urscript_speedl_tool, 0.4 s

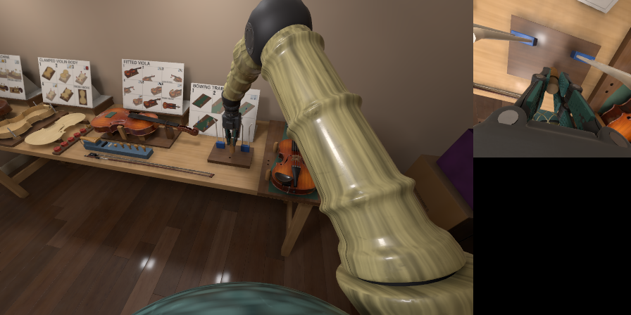R -22 597 769, 0 100 -1, 98 0 -21, 18. Base. Head -5 43. Camera 706, 0 68 73, 100 0 0

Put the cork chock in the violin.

speedl(in_tool([-0.003, 0.043, -0.035, 0.00, 0.00, 0.00]), a=5)
rq_move(254)
set_base([0.000, 0.000, 0.000])
set_head([0.00, 0.00])
